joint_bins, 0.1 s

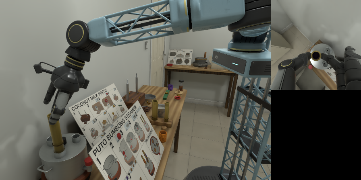R joints -64 82 -78 81 99 58 43, 880 403 338, 42 17 -89, 42 -91 3, 26, tips 0 -26 175, 30 103 173, 0 24 177, -30 95 176. Torso joints 766. Base. Camera 581 897 605, 4 -94 -34, -100 -4 -1

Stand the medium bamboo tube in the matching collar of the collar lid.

128 128 128 128 128 128 128 19 128 128 128 128 128 128 128 128 128 128 128 128 128 128 128 128
